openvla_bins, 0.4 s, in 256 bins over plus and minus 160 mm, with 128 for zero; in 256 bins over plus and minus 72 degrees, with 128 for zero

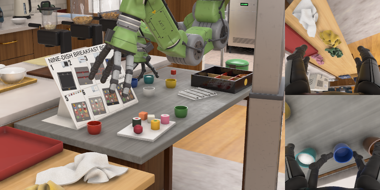R -16 -78 2410, -3 96 26, -83 12 -54, 126, tips 18 -99 132, 18 104 128, -18 64 148, -18 -5 144. L -90 -30 1237, -34 94 11, 43 25 -86, 126, tips 18 74 147, 18 -74 147, -18 -74 147, -18 74 147. Base. Camera 642, 0 -96 -28

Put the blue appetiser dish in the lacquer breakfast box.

128 128 128 128 128 128 255 128 126 127 128 128 128 128 127 129 128 132 126 128 128 128 128 128 128 255 128 128 128 128 128 128 128 128 128 128 128 128 128 128 128
